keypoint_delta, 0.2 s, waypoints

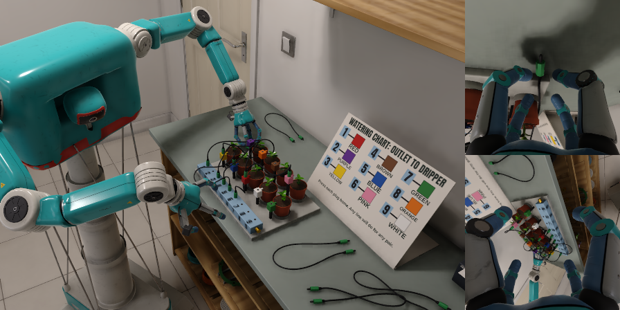R -73 755 808, 48 76 44, -77 12 63, 100, tips 0 -57 124, 57 0 123, 0 57 123, -57 0 123. L 68 964 1411, 29 88 -38, 17 34 92, 40, tips 0 27 123, 27 0 123, 0 -27 123, -27 0 123. Base. Camera 1003, 0 59 81, 100 0 0

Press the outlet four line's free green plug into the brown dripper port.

R500501500503500497496501503t500500500i500500500m500500500r500500500 L500501500499499496500502504i500500500m500500500r500500500 B500500500
